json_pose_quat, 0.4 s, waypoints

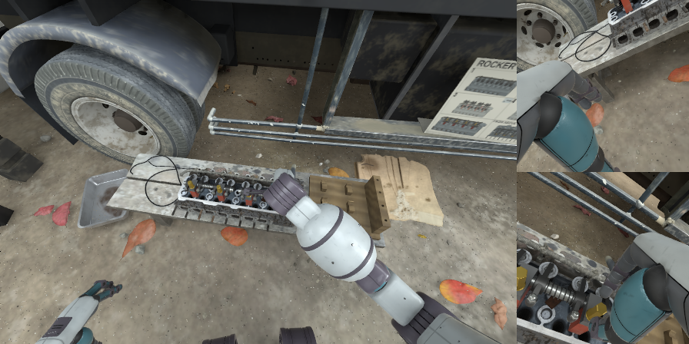R 603 -119 531, 0 0 -100, 93 -36 1, 17, tips 21 32 153, 23 85 155, 9 54 93. L 282 423 493, 0 0 -100, -100 0 0, 119, tips 21 13 152, 30 -130 154, 6 -130 154. Base. Head -6 55. Camera 257 -7 1189, 57 -6 -82, -10 -100 0
{"right": {"position": [0.603, -0.119, 0.531], "rotation": [0.003, 0.826, 0.564, 0.001], "gripper": 0.017, "thumb": [0.021, 0.032, 0.153], "index": [0.023, 0.085, 0.155], "middle": [0.009, 0.054, 0.093]}, "left": {"position": [0.282, 0.423, 0.493], "rotation": [0.000, -0.707, 0.707, 0.000], "gripper": 0.119, "thumb": [0.021, 0.013, 0.152], "index": [0.030, -0.130, 0.154], "middle": [0.006, -0.130, 0.154]}, "base": [0.000, 0.000, 0.000], "head": [-0.100, 0.965]}

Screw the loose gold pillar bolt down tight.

{"right": {"position": [0.604, -0.119, 0.532], "rotation": [0.000, 0.739, 0.674, 0.004]}}
